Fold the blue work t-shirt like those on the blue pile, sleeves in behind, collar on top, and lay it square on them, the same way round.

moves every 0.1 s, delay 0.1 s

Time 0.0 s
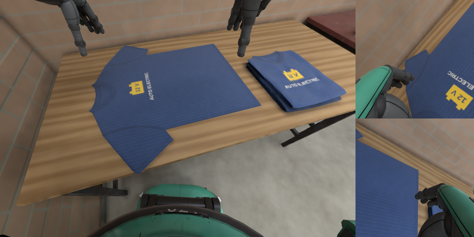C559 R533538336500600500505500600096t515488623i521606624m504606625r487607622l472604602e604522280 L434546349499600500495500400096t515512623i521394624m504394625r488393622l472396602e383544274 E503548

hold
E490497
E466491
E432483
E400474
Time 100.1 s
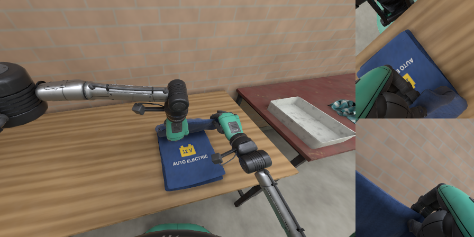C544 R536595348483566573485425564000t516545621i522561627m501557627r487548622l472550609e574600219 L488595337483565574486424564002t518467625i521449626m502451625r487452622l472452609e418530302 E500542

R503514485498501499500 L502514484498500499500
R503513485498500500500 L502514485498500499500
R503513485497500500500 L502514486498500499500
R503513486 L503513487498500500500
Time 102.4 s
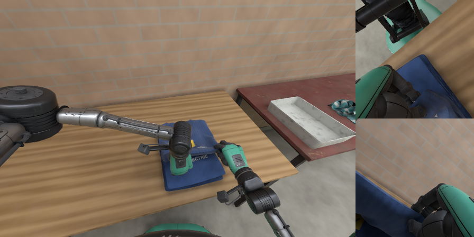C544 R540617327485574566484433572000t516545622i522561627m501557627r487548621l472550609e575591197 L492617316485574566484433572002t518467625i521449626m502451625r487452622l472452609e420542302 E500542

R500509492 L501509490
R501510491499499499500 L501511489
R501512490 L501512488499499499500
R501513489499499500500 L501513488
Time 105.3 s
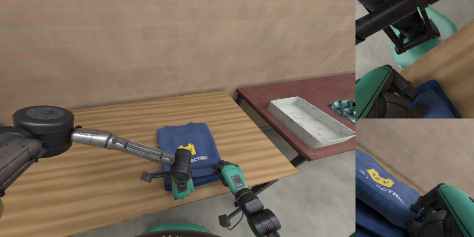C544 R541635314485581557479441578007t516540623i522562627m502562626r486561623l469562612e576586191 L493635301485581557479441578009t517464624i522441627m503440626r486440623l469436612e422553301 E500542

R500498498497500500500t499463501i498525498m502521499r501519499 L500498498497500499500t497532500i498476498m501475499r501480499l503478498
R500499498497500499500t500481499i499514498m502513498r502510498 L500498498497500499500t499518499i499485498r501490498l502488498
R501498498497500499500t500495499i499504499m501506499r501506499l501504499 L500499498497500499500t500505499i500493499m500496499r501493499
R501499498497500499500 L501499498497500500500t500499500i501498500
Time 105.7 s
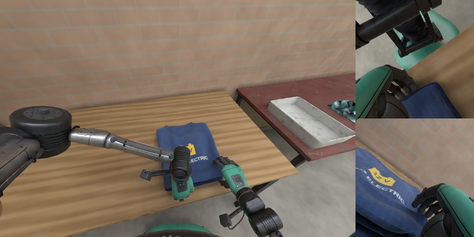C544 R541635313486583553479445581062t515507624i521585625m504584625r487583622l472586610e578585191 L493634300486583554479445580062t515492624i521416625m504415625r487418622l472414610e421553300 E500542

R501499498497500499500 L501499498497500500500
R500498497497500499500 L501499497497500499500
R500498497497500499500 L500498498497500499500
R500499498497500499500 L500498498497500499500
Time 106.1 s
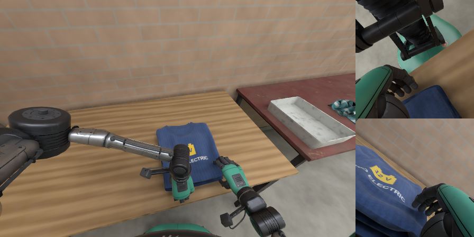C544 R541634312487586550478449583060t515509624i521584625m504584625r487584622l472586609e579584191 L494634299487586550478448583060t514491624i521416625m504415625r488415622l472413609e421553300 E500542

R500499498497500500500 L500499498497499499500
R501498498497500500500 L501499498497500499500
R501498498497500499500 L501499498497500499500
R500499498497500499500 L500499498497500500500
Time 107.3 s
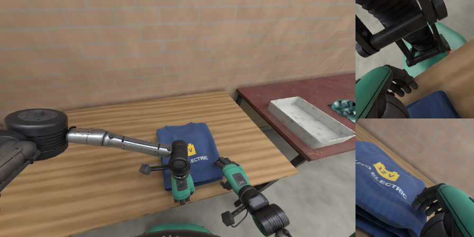C544 R542632310489590542477457587061t515508624i521585625m504585625r487585622l472587609e582583191 L494632297489590542477456587061t515491624i521415625m504415625r488414622l472412609e419553300 E500542

R499477502497500499500t500487500i500513500m500513500r500513500l501508497 L500477502497500499500t500513500i500486500m500487500r500487500l500489496
R500477502497500499500t500484500i500515500m500516500r500515500l501510496 L500477502497500499500t500517499i500484499m500484500r500484500l500488495
R500478502497500499500t500485499i500511500m500515500r500514500l499514494 L499479502497499499500t500514499i500487499m500486500r500490500l500489495
R500482503497499499500r500510500 L499482502497498499500i500492499r500492500
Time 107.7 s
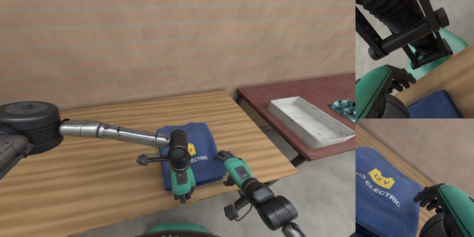C544 R542624311490592538476460589091t515493624i521600625m504600625r487600622l473595607e584583192 L494623298490592538476460589092t515507624i521399625m504400625r488399622l472400605e418549300 E500542

R501486503497497499500i500504499 L498485503497495498500
R502488504498496499500 L497487503498492497500r500497500
R504489505498495498500 L496489504498490497500
R505489506498494497500 L494489504498489496500
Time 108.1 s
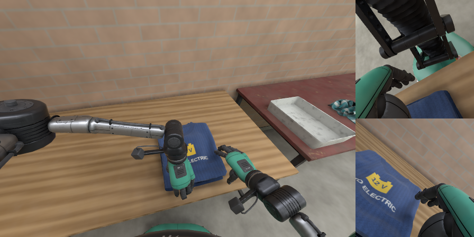C544 R543617312490594534470465589096t515488623i521605624m504607625r487607622l472604602e592582199 L493617299490594534465465587096t515512623i521396625m504394625r488393622l472397603e412547299 E500542

R506490506498494498500 L491489504499489496500
R508491507498494498500 L489490504499488496500
R510491508498494497500 L488490505498488496500
R511492509498494497500 L486491506498488496500
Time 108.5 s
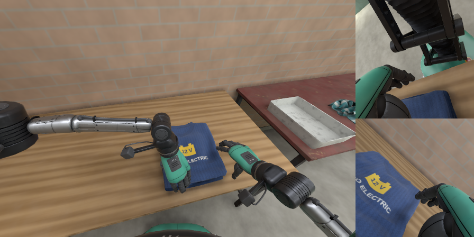C544 R545614315491595531462468587096t515488623i521606624m504607625r487607622l472604602e600579205 L489613301490595530451469581096t515512623i521396625m504394625r488393622l472397603e406546296 E500542

R512492509497493498500 L484491506498488496500
R514492510497493498500 L482492506498487496500
R515493511498493497500 L481492506498487495500e475493481
R516494511498493497500 L480492506498487495500
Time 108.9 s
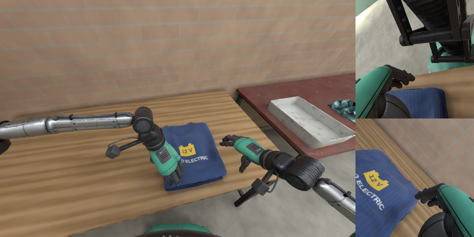C544 R552610319492596526451474583096t515488623i521606624m504607625r487607622l472604602e613568216 L481609303491596525432476570096t515512623i521396625m504394625r488393622l472397603e394544287 E500542

R516494511498493497500 L479493507498486495500
R516494511497493497500 L479494507498486495500
R516494511497493497500 L478494507498486496500
R516495512498493497500 L479494506498487496500
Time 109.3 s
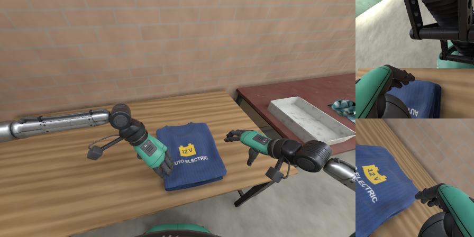C544 R559608324494598521441479578096t515488623i521606624m504607625r487607622l472604602e621557225 L472606306493598521418483554096t515512623i521396625m504394625r488393622l472397603e384542277 E500542

R515495511498493497500 L480495506498487495500
R514495511497493497500 L481495506499486495500
R513495510497492498500 L482496505498486496500
R512495510498492498500 L484496504498486497500
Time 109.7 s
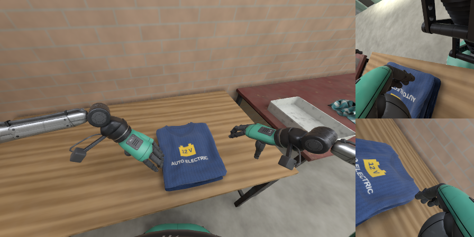C544 R564606328496598517433484573096t515488623i521606624m504607625r487607622l472604602e623549230 L465604308496598518409489539096t515512623i521396625m504394625r488393622l472397603e379541269 E500542

R511495510498491499500e504476519 L485496505498486498500
R510495510498491499500e504469521 L485496505498486498500
R511495509497492499500e502463523 L485496505498486498500
R511496509497492499500e499460524 L485496504498486498500
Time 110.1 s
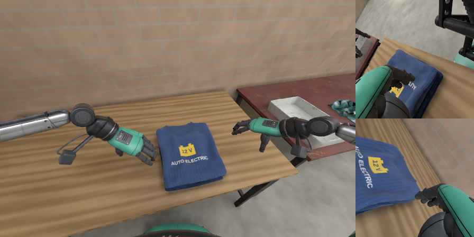C544 R569604333496599513424488564096t515488623i521606624m504607625r487607622l472604602e625539238 L458602310496599514402493519096t515512623i521396625m504394625r488393622l472397603e374539261 E500542

R512496509498492498500e497466522 L486496504498486498500
R511496509498492498500e496477519 L486497504498486499500
R510496509498492499500e496485516 L486496504498487499500
R509496508498492499500 L487496503498487498500
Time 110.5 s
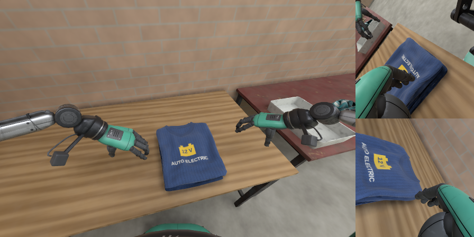C544 R574602337497599510417492555096t515488623i521606624m504607625r487607622l472604602e624525248 L452601312496599510400496499096t515512623i521396625m504394625r488393622l472397603e372537254 E500542

R509496508498493499500 L487497503498487498500
R509497508498493499500 L487498503498488499500
R509497508498493499500 L488498503498489499500
R508497508498493499500 L489498503498489498500
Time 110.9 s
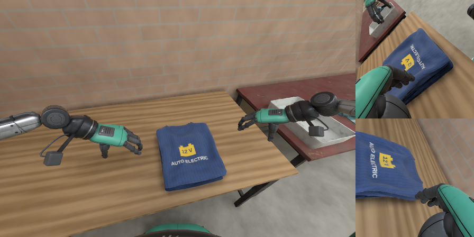C544 R578601340498600506410495544096t515488623i521606624m504607625r487607622l472604602e622521256 L446600313497600505402498478096t515512623i521396625m504394625r488393622l472397603e370535247 E500542

R508498507498493499500 L489498503499489498500
R507498507498494499500 L489498503499489499500
R507498507498495499500 L490499502499490499500
R506498506499495499500 L490499502499491499500
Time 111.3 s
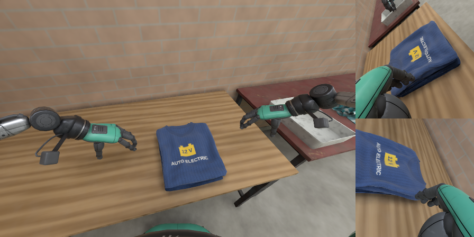C544 R581600343498600502407498535096t515488623i521606624m504607625r487607622l472604602e619519262 L441599314498600503407499463096t515512623i521396625m504394625r488393622l472397603e369534242 E500542

R506499505499495499500 L491499502499492499500
R506499505499495499500 L492499502498492499500
R505499505499495499500 L493500502498493499500
R504500504499496499500 L494500502499494499500
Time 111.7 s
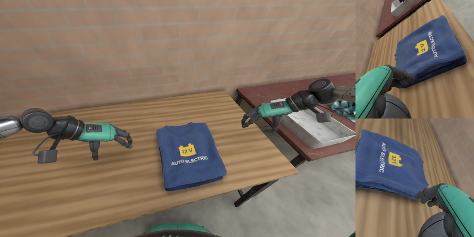C544 R583600346500600501404499528096t515488623i521606624m504607625r487607622l472604602e617519266 L438599315500600500412500452096t515512623i521396625m504394625r488393622l472397603e369533240 E500542

R502499503499498500500 L496500501500496500500
hold
hold
hold
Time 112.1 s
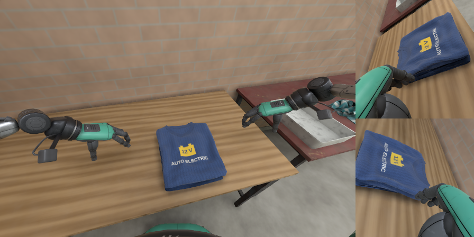C544 R584599346500600500404500526096t515488623i521606624m504607625r487607622l472604602e616518267 L437599315500600500414500449096t515512623i521396625m504394625r488393622l472397603e369533239 E500542

hold
hold
hold
hold
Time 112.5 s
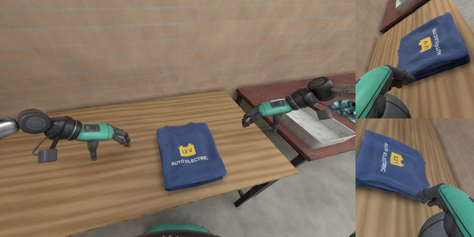C544 R584599346500600500404500526096t515488623i521606624m504607625r487607622l472604602e616518267 L437599315500600500414500449096t515512623i521396625m504394625r488393622l472397603e369533239 E500542

hold
hold
hold
hold
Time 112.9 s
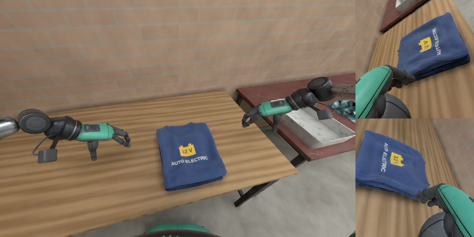C544 R584599346500600500404500526096t515488623i521606624m504607625r487607622l472604602e616518267 L437599315500600500414500449096t515512623i521396625m504394625r488393622l472397603e369533239 E500542

done
